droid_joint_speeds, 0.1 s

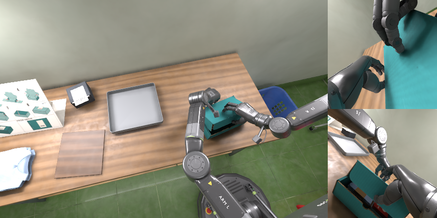R joints 112 24 -126 119 19 -58 118, 507 -7 134, 35 20 -92, 89 24 39, 56, tips 16 10 125, 24 82 126, 6 81 125, -9 41 59, -21 40 54. L joints 80 14 -82 48 -69 52 125, 634 6 60, 7 -12 -99, -27 95 -14, 21, tips 14 -29 124, 23 -66 125, 6 -65 125, -10 -40 66, -21 -39 60. Torso joints 258. Base. Camera 318 406 910, 41 -15 -90, -39 -92 -3

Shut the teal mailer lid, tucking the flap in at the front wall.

[-0.63, 0.14, 0.06, 0.06, -0.99, -0.48, 0.13, 0.59, 0.000, 0.000, 0.000, -0.010, -0.015, 0.006, 0.000, 0.000, 0.000, 0.001, 0.001, -0.011, 0.000, 0.000, 0.000, -0.04, -0.03, 0.01, -0.07, 0.01, 0.00, -0.05, 0.76, 0.000, 0.000, 0.000, 0.000, 0.000, 0.000, 0.000, 0.000, 0.000, 0.000, 0.000, 0.000, 0.000, 0.000, 0.000, 0.014, 0.000, 0.000, 0.00]
